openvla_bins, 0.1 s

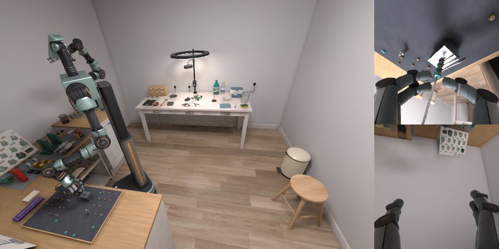R -1113 -557 1276, -88 46 13, 12 48 -87, 126, tips 0 -75 146, 12 74 147, -12 74 147. L -699 440 1007, 53 71 46, -41 -26 87, 18, tips 0 18 129, 12 -17 131, -12 -16 130. Base. Camera 1785, -7 -84 -54

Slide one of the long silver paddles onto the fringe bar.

128 128 128 128 128 128 255 128 128 128 128 128 128 128 128 128 128 124 126 128 128 128 35 128 128 128 128 128 128 128 128 128 128 128 128
